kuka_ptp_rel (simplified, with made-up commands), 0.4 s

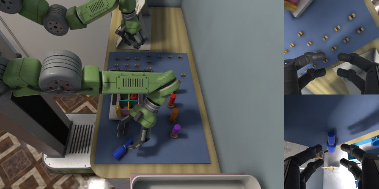R joints -9 10 67 2 37 -153 114, 444 -247 948, -50 -50 -70, 71 -70 0, 39, tips 18 -27 146, 18 27 146, -18 27 146, -18 -27 146. L joints 3 -27 67 79 125 142 82, 463 216 999, 14 0 -99, -76 64 -11, 21, tips 18 18 130, 18 -19 131, -18 -19 131, -18 19 131. Torso joints 805. Base. Camera 480 -461 1570, 2 55 -83, 100 -1 2

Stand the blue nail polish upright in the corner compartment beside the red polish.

R: PTP_REL {A1 0.02, A2 0.27, A3 -1.13, A4 0.59, A5 -0.50, A6 0.63, A7 -0.43}
R: GRIP(37.4)
R: SET_thumb({thumb_x 0.0, thumb_y 1.4, thumb_z 0.0})
R: SET_index({index_x 0.0, index_y -1.6, index_z 0.0})
R: SET_middle({middle_x 0.0, middle_y -1.0, middle_z 0.0})
R: SET_ring({ring_x 0.0, ring_y 1.2, ring_z 0.2})
L: PTP_REL {A1 0.01, A2 0.09, A3 -0.02, A4 -0.09, A5 0.00, A6 0.00, A7 -0.01}
L: GRIP(21.4)
